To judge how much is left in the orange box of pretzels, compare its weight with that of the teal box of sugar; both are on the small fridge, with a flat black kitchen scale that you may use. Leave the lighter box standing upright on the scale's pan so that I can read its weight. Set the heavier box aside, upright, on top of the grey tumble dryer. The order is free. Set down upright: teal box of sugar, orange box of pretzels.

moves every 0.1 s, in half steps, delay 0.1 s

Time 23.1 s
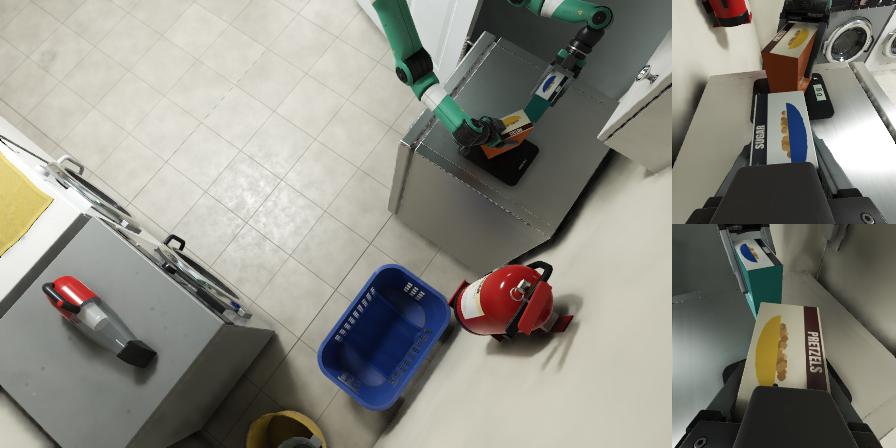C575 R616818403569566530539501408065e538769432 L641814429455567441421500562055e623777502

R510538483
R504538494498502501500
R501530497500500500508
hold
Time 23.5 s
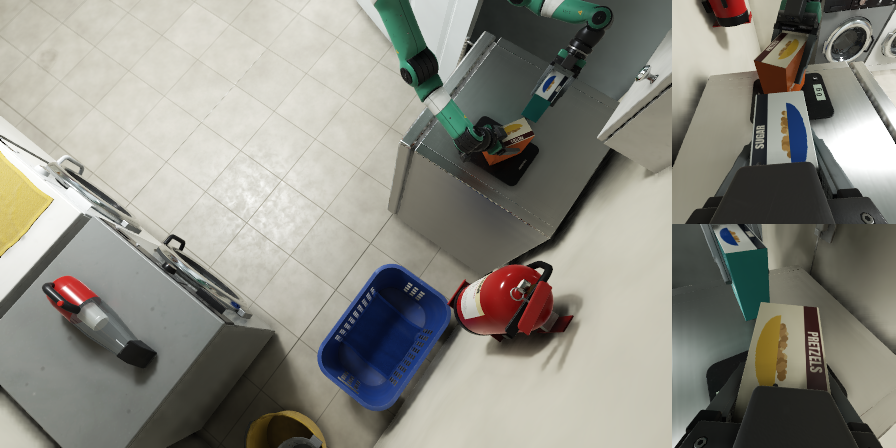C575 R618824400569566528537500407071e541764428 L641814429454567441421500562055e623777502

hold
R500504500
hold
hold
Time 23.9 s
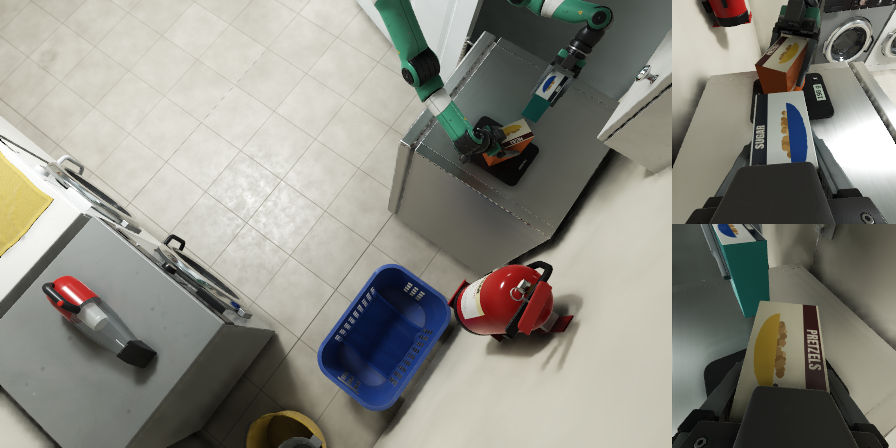C575 R618825400569566528537500407073e541763427 L641814429454567441421500562055e623777502

hold
hold
R492492497498500501507 L496498501500498500500
R484484493 L491498504
R469470486 L481496505501496502500
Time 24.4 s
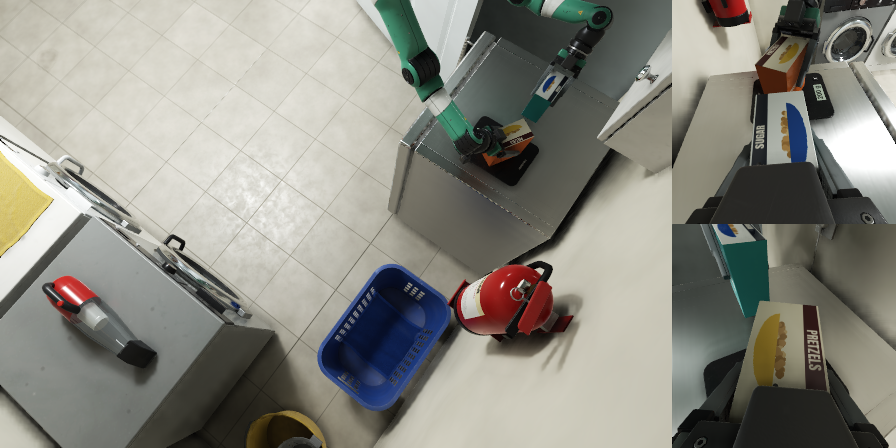C575 R618825399569566528537500407073e541763427 L641814429455567441421500562055e623777502

R454458482 L471496509501496502500
R441444476 L461494511500494500500
R431434473 L452496515500494500500
R429426472 L446494517500494500500
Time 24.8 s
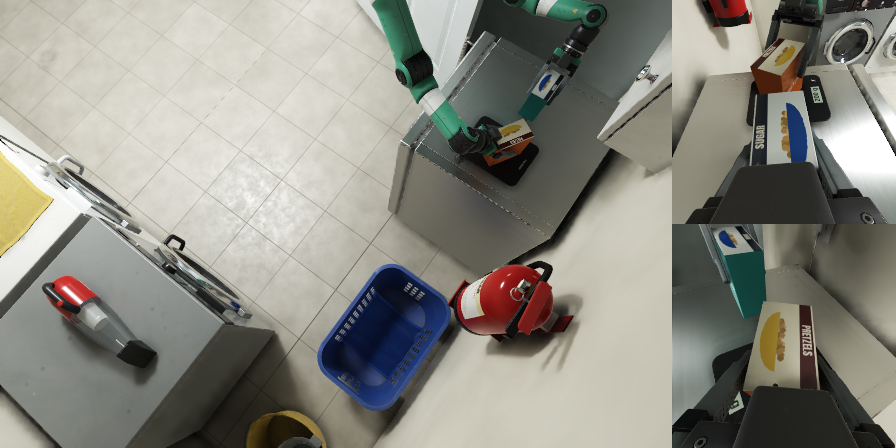C575 R610818396569567527537500407080e535768429 L636814430456567440420500559055e618780506

R433418473 L446494517500494500500
R446416478 L450494515500494500500
R464418484 L456494515500494500500
R480432493 L468496511
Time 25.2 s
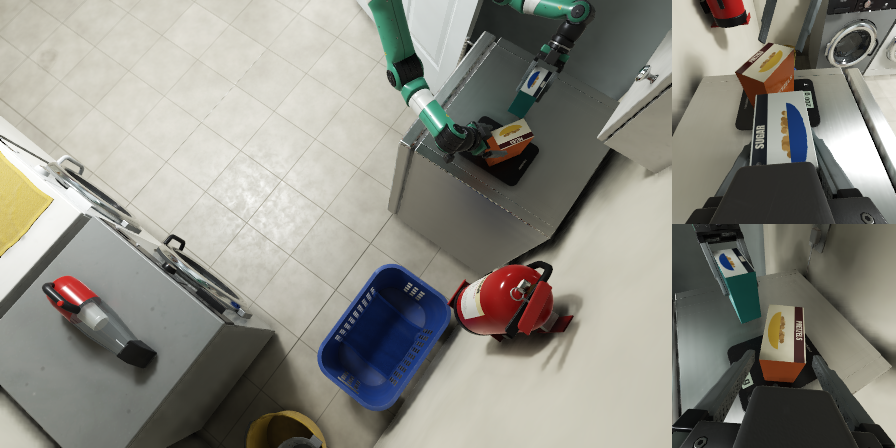C575 R601807393569567527537499407080e531769429 L629814432458567439418500557055e612783509

R492448497 L475496508
R497468499
R500482500
hold
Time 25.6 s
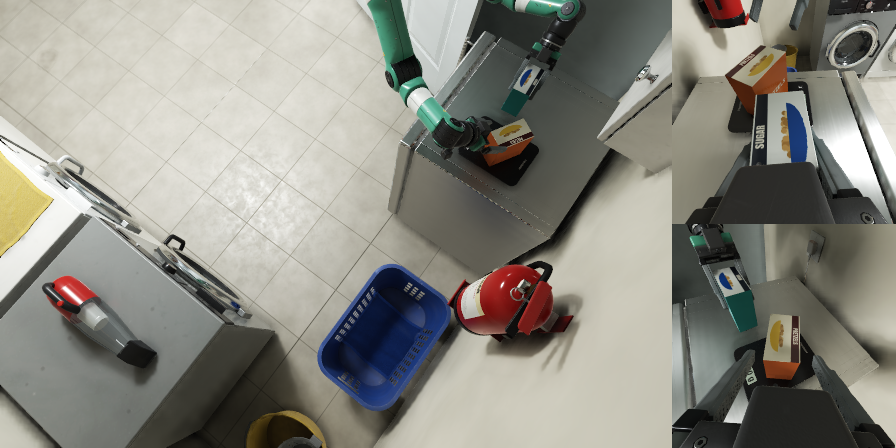C575 R599798392569567528537500407080e530768427 L624813434459567438417500555055e608784512

hold
hold
hold
B499497498
B495487491
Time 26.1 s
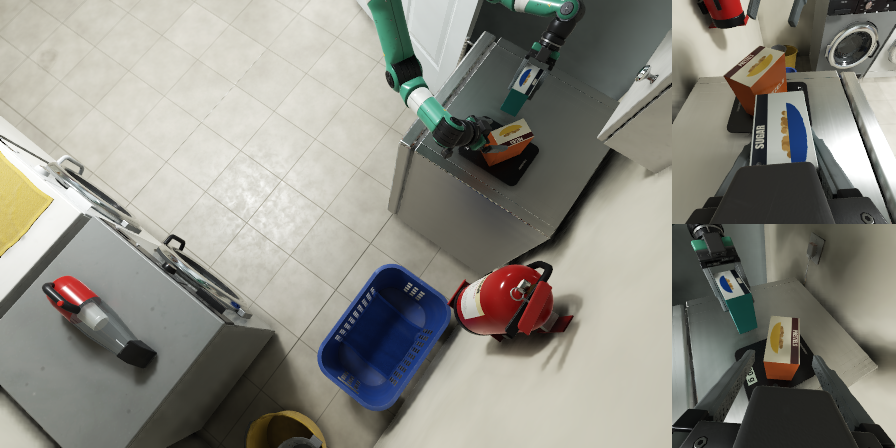C575 R599797392569567528537500407080e530768427 L624813434459567438417500555055e608784512

B489474481
B483460472
B479451466
B476445462
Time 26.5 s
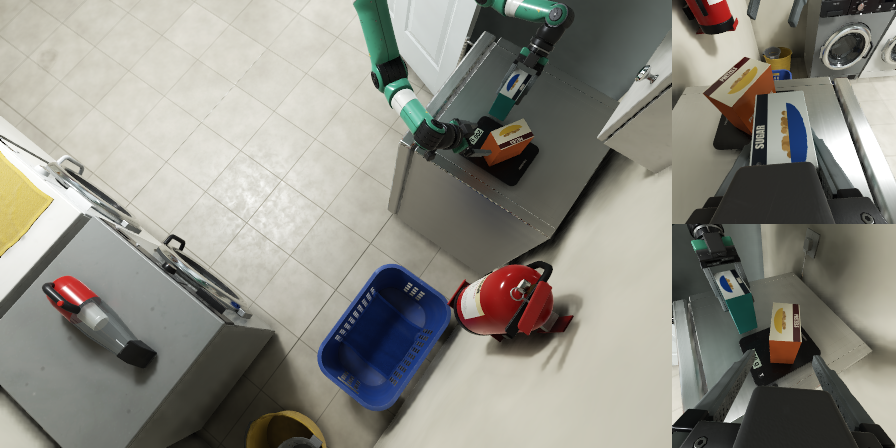C575 R584797388571567524533500406080e517768426 L611813429456567440420500559055e598784508

L500498500500498500500 B475445461
B477448463
L503498501 B480454468
L503498501 B485464475
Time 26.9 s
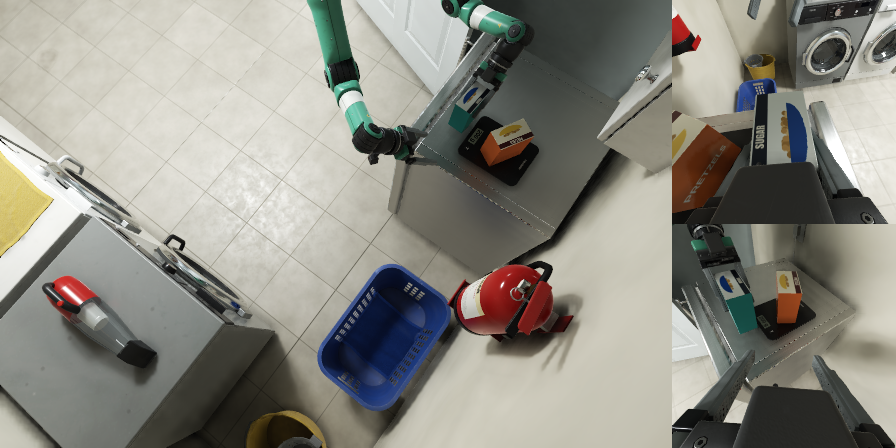C575 R546797383573567516522500403080e484768428 L577813420450567445426500568055e574784500

B491478484
B497491493
B503497496
B508495492
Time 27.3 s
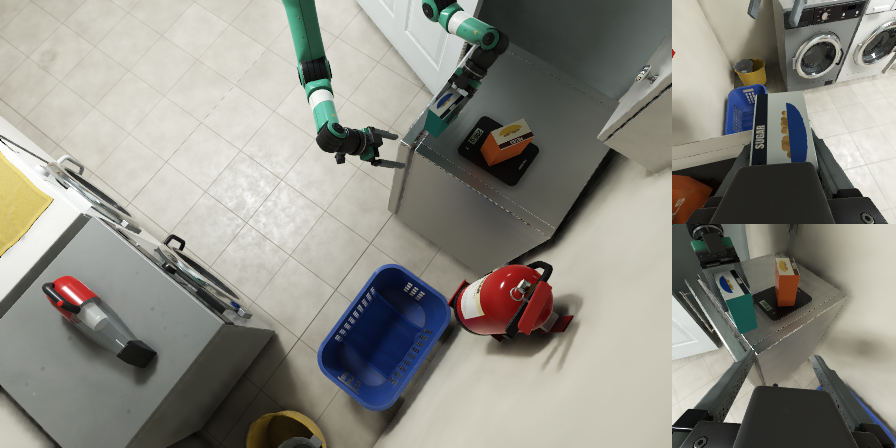C575 R528797381574567512517500401080e469768430 L561813417447567448430500571055e562784498

B514490485
B519484479
B524479473
B529475467
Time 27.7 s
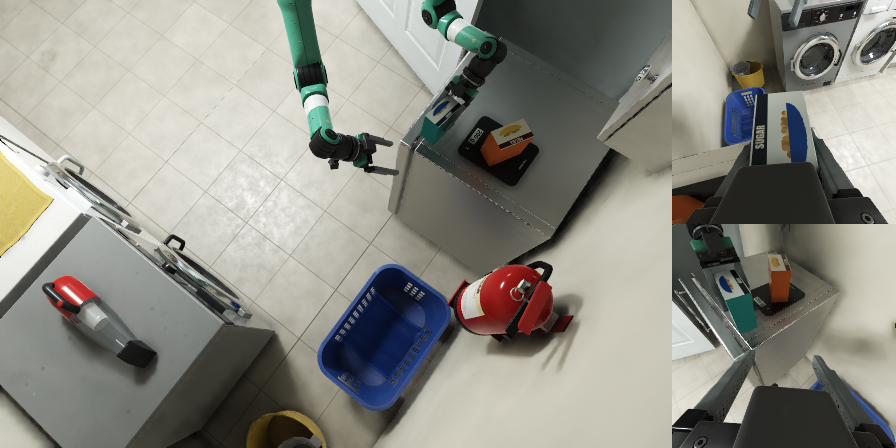C575 R521797373574567509512500401080e462768423 L556813407445567451433500574055e559784485

B534471461
B538467456
B541463452
B544460448
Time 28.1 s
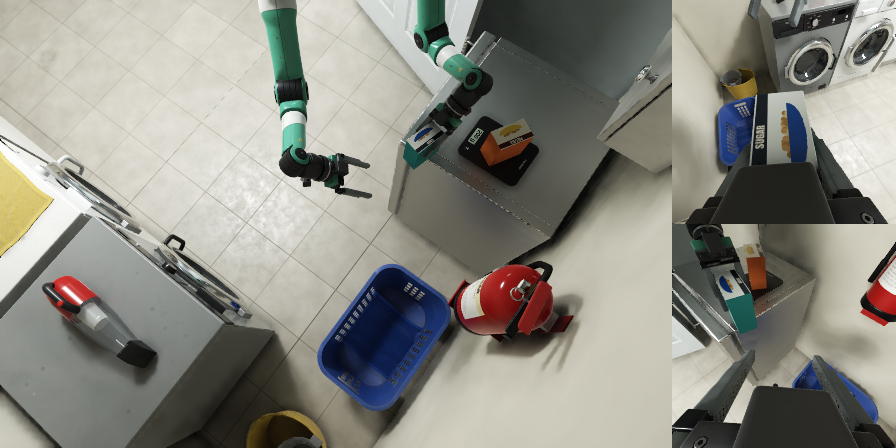C575 R498797354575567500500500400080e445768410 L537813384439567457442500582055e549784459

B548458445
B550456441
B552453439
B554451437
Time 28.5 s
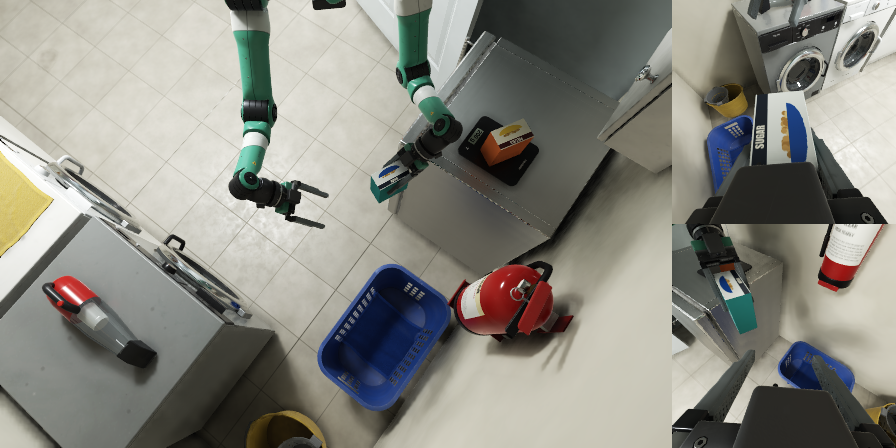C575 R469797335574566489486500401080e427768399 L512813359434567466455500589055e537784435

B555450436
B555450435
B555450434
B555450435
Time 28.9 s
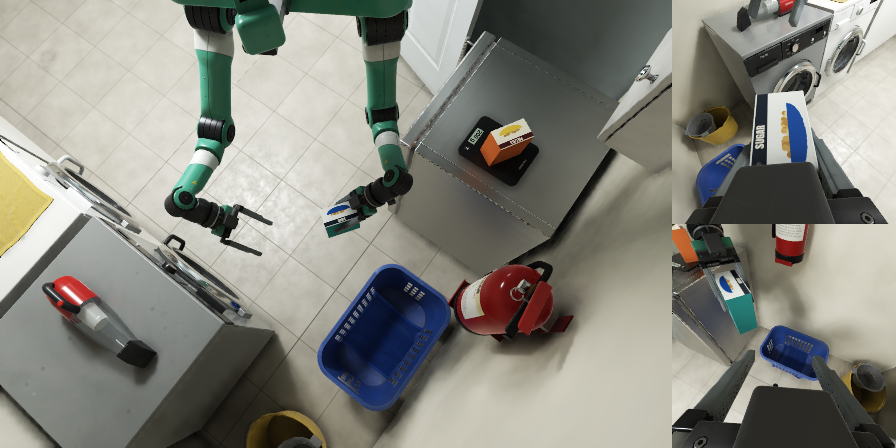C575 R426797316571567476468500405080e397768387 L473813332429567479472500596055e512784402

B555451436
B553452438
B551454440
B549457443
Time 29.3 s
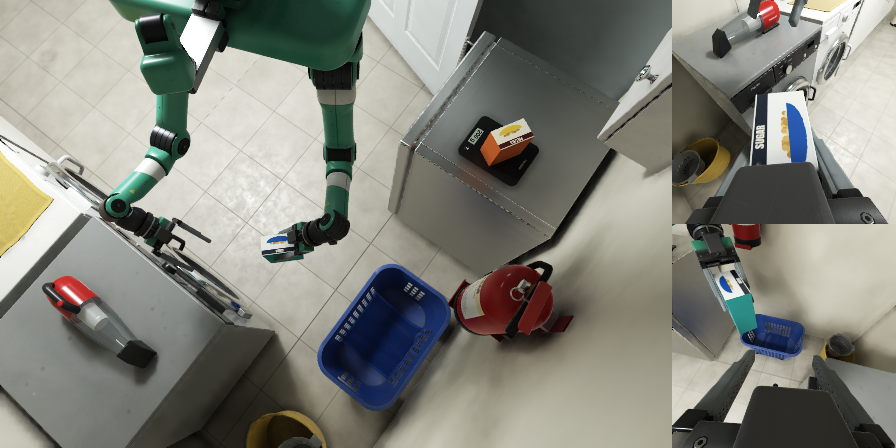C575 R376797305564566461449500414080e359768381 L424813311426567495493500600055e473784369

B546460446
B543462450
B539465455
B535470460
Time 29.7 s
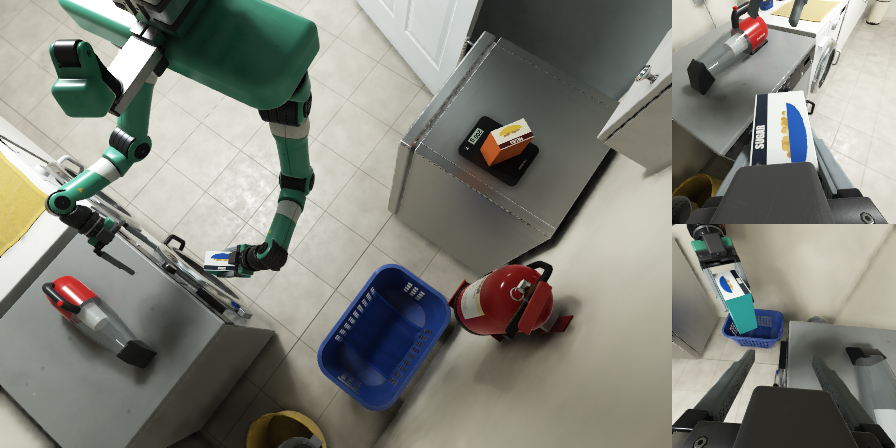C575 R342797304558567453437500422080e339768381 L391813303426567505507500600055e452784356

B531474465
B526478470
B521482475
B516487481
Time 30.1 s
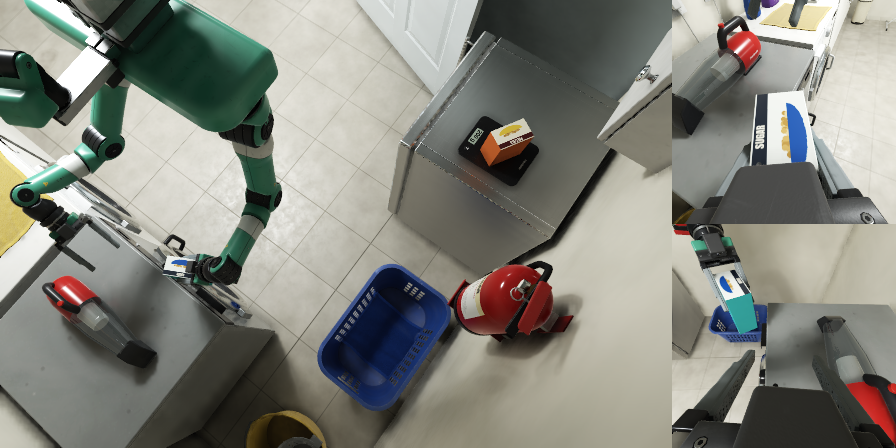C575 R315797307553567447429500429080e321768383 L364813300427567513518500598055e430784346

B511491488
B506496494
hold
hold
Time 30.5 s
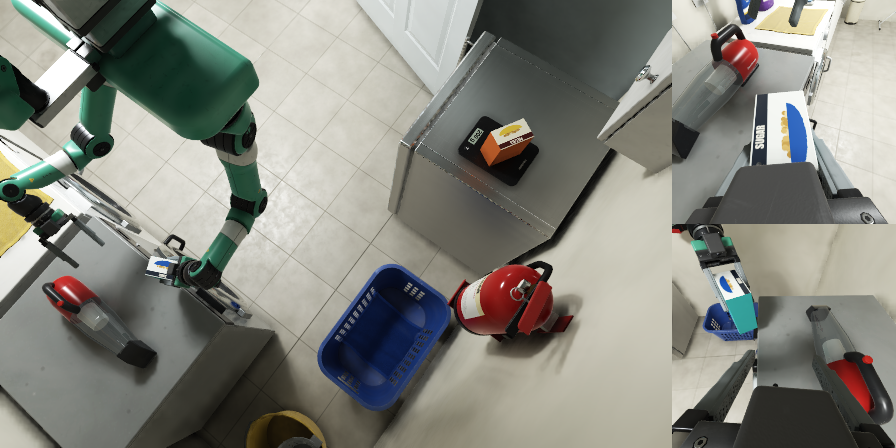C575 R306797308550567445427500432080e314768384 L354813300428567516522500598055e422784343

hold
hold
L488498496500496500500
L473500491500494500500
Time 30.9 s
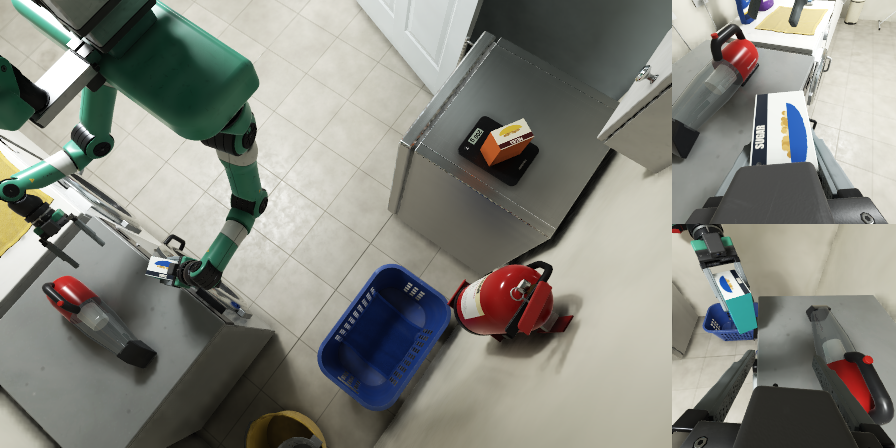C575 R306797308550567445427500432080e314768384 L354813300428567516522500598055e422784343

L449502486500488500500
L427504479500482500500
L403506472500474500500
L384506466500468500500
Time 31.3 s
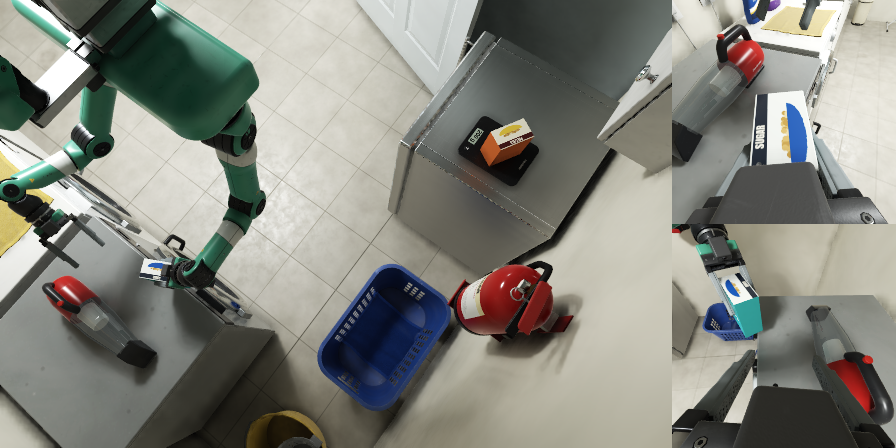C575 R306797308550567445427500432080e314768384 L348814298427567512516500599055e420784342

L371506461500466500500
L369506462499464503500
L376504465499468503500
L391506470498472501500
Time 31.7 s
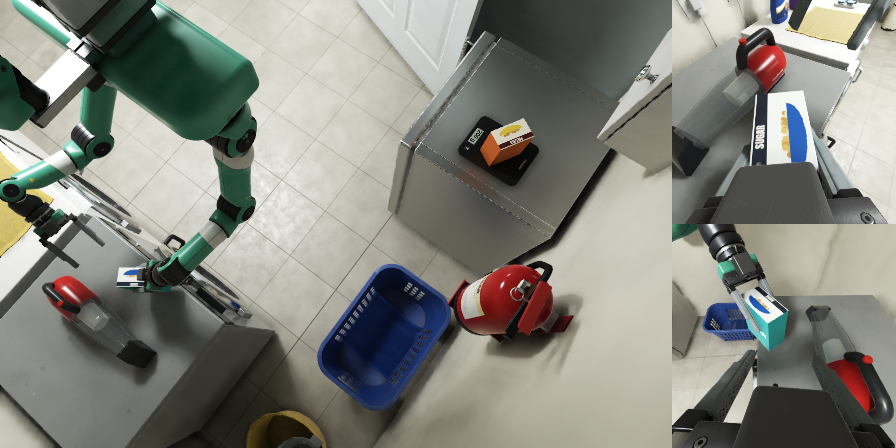C575 R306797308550567445427500432080e314768384 L329815292426567500499500600055e413782339

L417518475500478500500
L441530482500484500500
L466544490
L483550494500494500500
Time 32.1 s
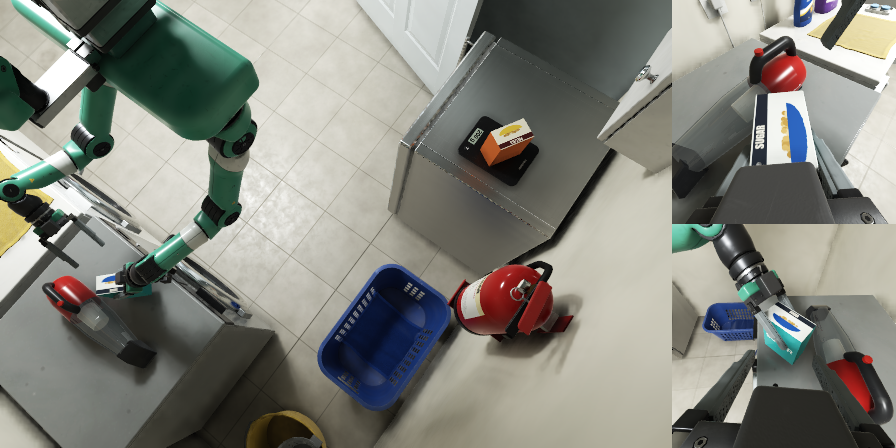C575 R306797308550567445427500432080e314768384 L314819288427567490486500599055e403778336

L495548498
L499540498
L502526499
hold
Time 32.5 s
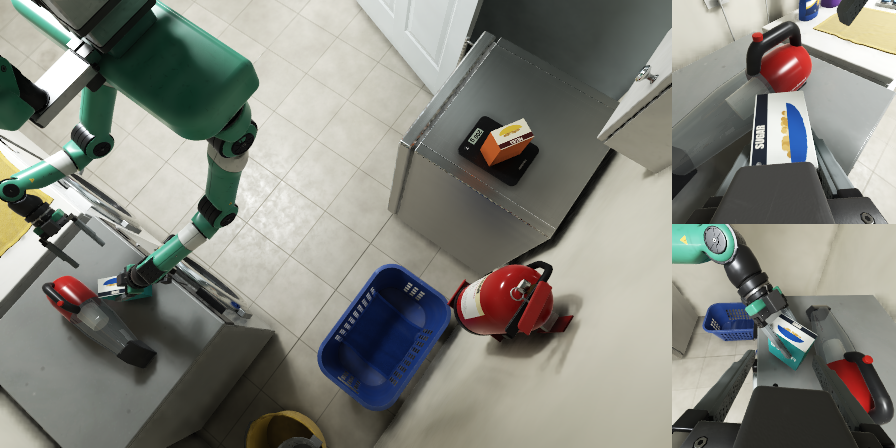C575 R306797308550567445427500432080e314768384 L312826288427567488484500599055e403778335

hold
hold
hold
L500504500500500500512
hold
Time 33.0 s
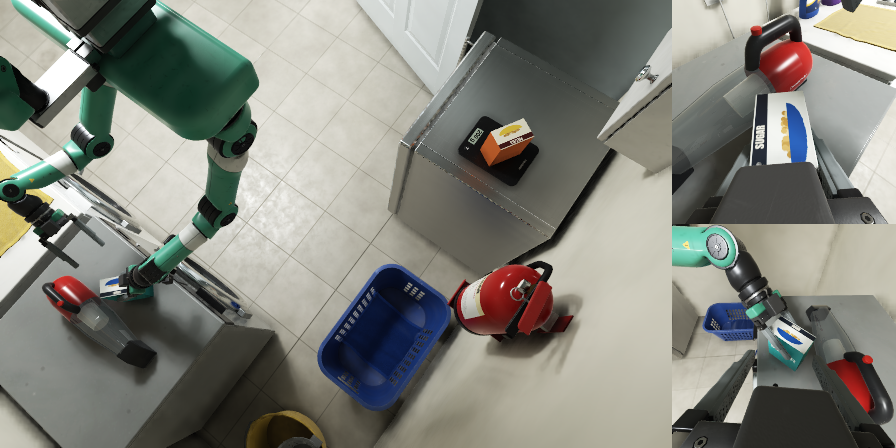C575 R306797308550567445427500432080e314768384 L313827288427567488484500599055e403778335

hold
hold
L504496500500500500513
L513488501
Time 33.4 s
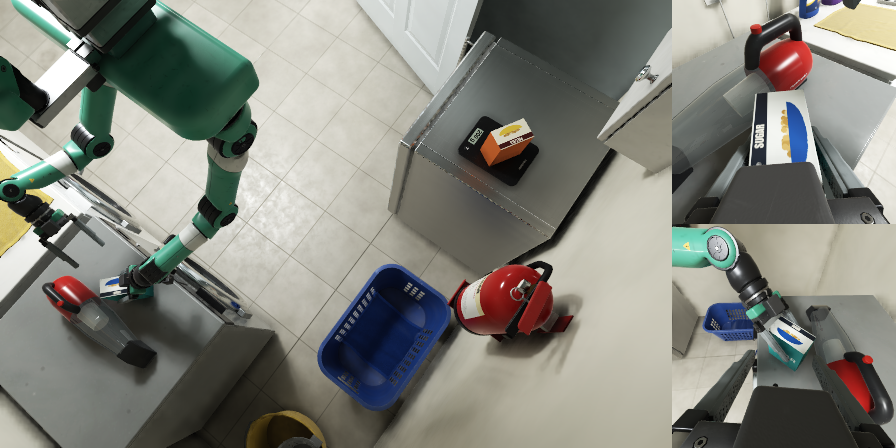C575 R306797308550567445427500432080e314768384 L313828288427567488484500599074e403778335

L529472503
L548456507
L565440511
L577426515
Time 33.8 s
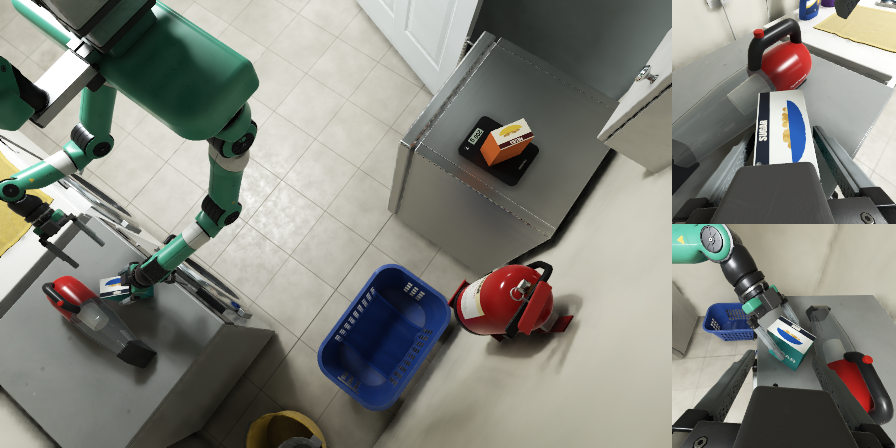C575 R306797308551567445427500432080e314768384 L316824288427567488484500599080e406779337

L581418513
L577416515
L565424511
L549438509
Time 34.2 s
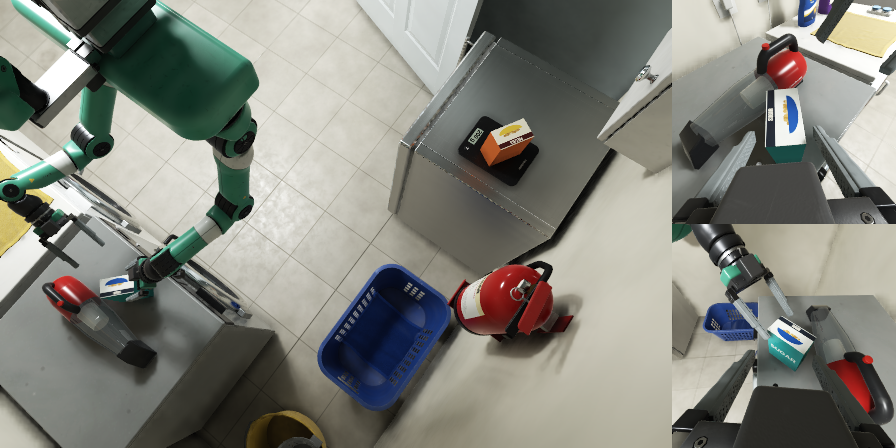C575 R306797308551567445427500432080e314768384 L328812290427567488484500599080e413783341

L530458505
L516476502
hold
hold
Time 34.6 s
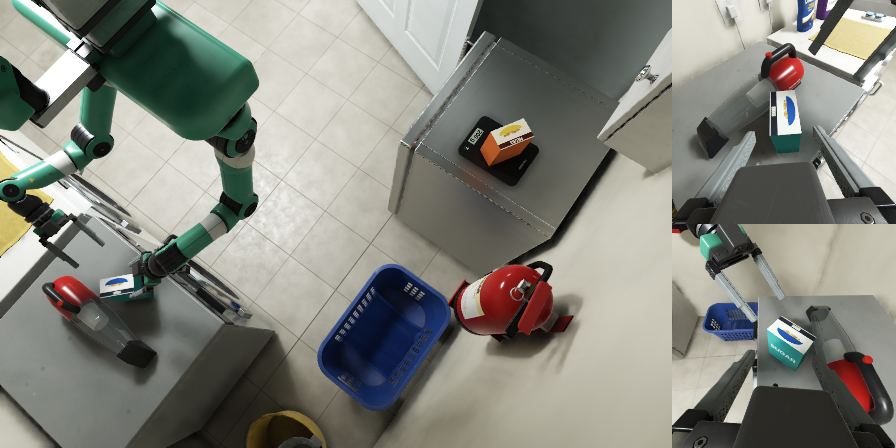C575 R306797308551567445427500432080e314768384 L334804291427567488484500599080e415783342

hold
hold
hold
hold
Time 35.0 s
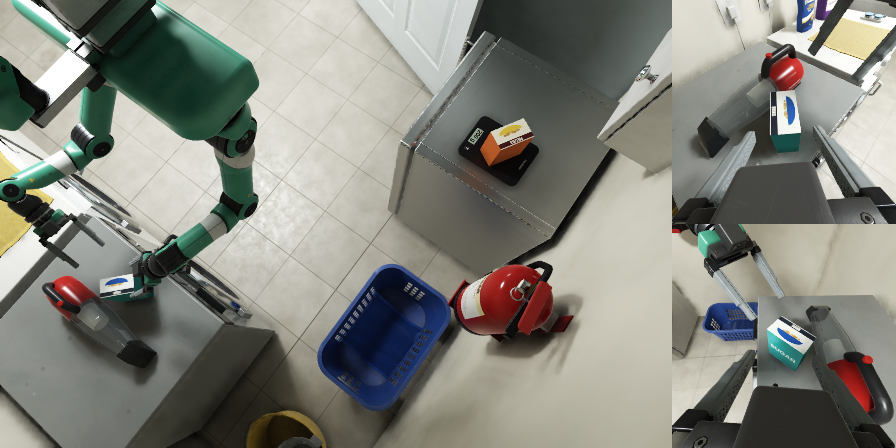C575 R306797308550567445427500432080e314768384 L334804291427567488484500599080e415783342

hold
hold
hold
hold
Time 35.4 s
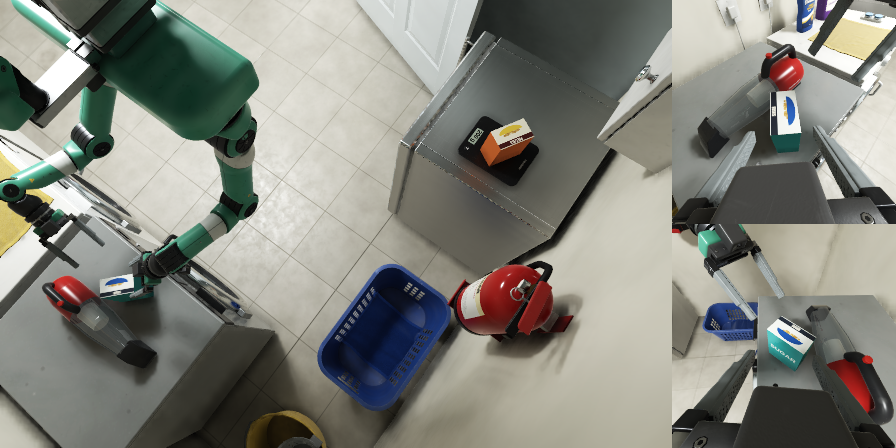C575 R306797308550567445427500432080e314768384 L334804291427567488484500599080e415783342

done
